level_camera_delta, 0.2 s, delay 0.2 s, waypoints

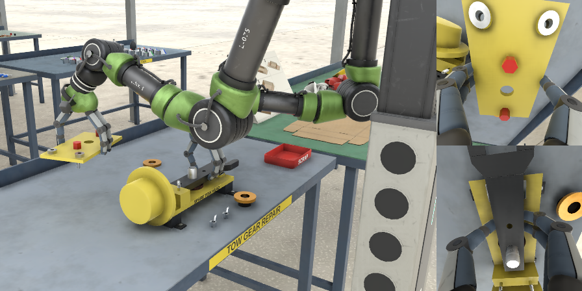R -30 499 1246, 1 100 0, 83 -1 -55, 39, tips 0 -28 144, 12 28 146, -12 28 146. L -331 387 1135, 0 100 0, -97 0 26, 104, tips 0 59 145, 12 -62 147, -12 -62 147. Base. Camera 565, 1 32 95, 100 -2 0

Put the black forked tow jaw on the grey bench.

R500475500500500500486t500543475i500463484m500463484 L500496500500500500486t500443489i500548496m500548496 B500500500
